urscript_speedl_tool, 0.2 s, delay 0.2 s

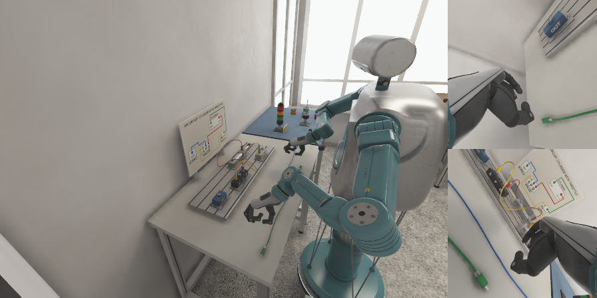R 336 650 1022, -16 96 24, -94 -22 25, 13, tips 17 27 106, 18 67 108, 6 43 74. L 73 636 533, -14 95 -30, 99 11 -11, 13, tips 17 -27 106, 18 -67 107, 7 -43 74. Base. Camera 1589, -4 49 87, 100 9 0

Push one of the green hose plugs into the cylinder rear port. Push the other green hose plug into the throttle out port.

speedl(in_tool([0.028, -0.094, 0.046, 0.20, -0.38, -0.47]), a=5) # right
rq_move(220) # right
set_thumb([0.000, 0.000, 0.000]) # right
set_index([0.000, 0.000, 0.000]) # right
set_middle([0.000, 0.000, 0.000]) # right
speedl(in_tool([-0.030, 0.036, 0.110, -0.09, -0.63, 0.17]), a=5) # left
rq_move(220) # left
set_thumb([0.000, 0.000, 0.000]) # left
set_index([0.000, 0.000, 0.000]) # left
set_middle([0.000, 0.000, 0.000]) # left
set_base([0.000, 0.000, 0.00])
